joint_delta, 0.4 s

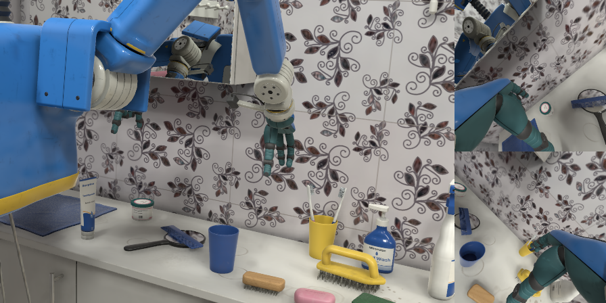R joints -6 145 -31 127 37 1 96, 430 -436 281, 0 0 -100, 100 0 0, 96, tips 15 -12 123, 21 106 124, 4 106 125. L joints 74 42 -61 118 50 -97 84, 524 13 304, 0 0 -100, -100 0 0, 72, tips 15 12 123, 16 -105 124, 6 -43 77. Torso joints 711. Camera -741 -814 563, 90 38 -20, 40 -91 6

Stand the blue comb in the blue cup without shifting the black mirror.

R498499501498500501500500 L486445460460452535492473t500481497i500519496m500500498
